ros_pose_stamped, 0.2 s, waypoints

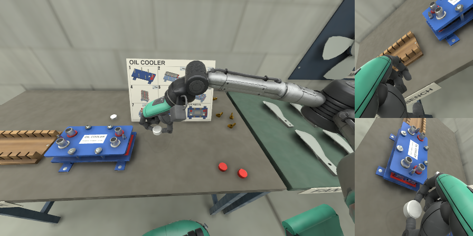R 409 -34 987, 0 -1 -100, 46 89 -1, 16, tips 16 23 107, 18 62 108, 7 45 63, -10 43 56, -22 42 51. L 300 466 979, 1 -1 -100, -99 17 -1, 28, tips 16 -17 107, 16 -76 107, 7 -44 74, -10 -40 66, -22 -39 60. Base. Head -15 36. Camera 141 -23 1296, 70 -21 -68, -26 -97 3
right_pose: {position: {x: 0.4085, y: -0.0338, z: 0.9872}, orientation: {x: -0.236, y: -0.972, z: 0.003, w: 0.000}}
right_gripper: {position: 0.0161}
right_thumb: {thumb_x: 0.0164, thumb_y: 0.0226, thumb_z: 0.1067}
right_index: {index_x: 0.0178, index_y: 0.0620, index_z: 0.1077}
right_middle: {middle_x: 0.0066, middle_y: 0.0453, middle_z: 0.0630}
right_ring: {ring_x: -0.0099, ring_y: 0.0431, ring_z: 0.0562}
right_little: {little_x: -0.0221, little_y: 0.0420, little_z: 0.0511}
left_pose: {position: {x: 0.2996, y: 0.4663, z: 0.9788}, orientation: {x: -0.646, y: 0.764, z: -0.004, w: 0.000}}
left_gripper: {position: 0.0278}
left_thumb: {thumb_x: 0.0161, thumb_y: -0.0174, thumb_z: 0.1067}
left_index: {index_x: 0.0162, index_y: -0.0763, index_z: 0.1073}
left_middle: {middle_x: 0.0065, middle_y: -0.0440, middle_z: 0.0743}
left_ring: {ring_x: -0.0096, ring_y: -0.0401, ring_z: 0.0664}
left_little: {little_x: -0.0216, little_y: -0.0392, little_z: 0.0600}
base: {forward: 0.0000, left: 0.0000, turn_left: 0.000}
head: {pan: -0.263, tilt: 0.629}

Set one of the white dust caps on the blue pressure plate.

right_pose: {position: {x: 0.4229, y: 0.0351, z: 0.9859}, orientation: {x: -0.238, y: -0.971, z: 0.000, w: -0.001}}
right_gripper: {position: 0.0009}
right_thumb: {thumb_x: 0.0162, thumb_y: 0.0279, thumb_z: 0.1045}
right_index: {index_x: 0.0193, index_y: 0.0530, index_z: 0.1037}
right_middle: {middle_x: 0.0066, middle_y: 0.0454, middle_z: 0.0628}
right_ring: {ring_x: -0.0101, ring_y: 0.0429, ring_z: 0.0564}
right_little: {little_x: -0.0216, little_y: 0.0416, little_z: 0.0514}
left_pose: {position: {x: 0.2994, y: 0.4665, z: 0.9784}, orientation: {x: -0.646, y: 0.764, z: -0.005, w: 0.000}}
left_gripper: {position: 0.0279}
left_thumb: {thumb_x: 0.0160, thumb_y: -0.0180, thumb_z: 0.1066}
left_index: {index_x: 0.0157, index_y: -0.0758, index_z: 0.1072}
left_middle: {middle_x: 0.0065, middle_y: -0.0441, middle_z: 0.0743}
left_ring: {ring_x: -0.0097, ring_y: -0.0409, ring_z: 0.0659}
left_little: {little_x: -0.0215, little_y: -0.0393, little_z: 0.0600}
base: {forward: 0.0000, left: 0.0001, turn_left: 0.000}
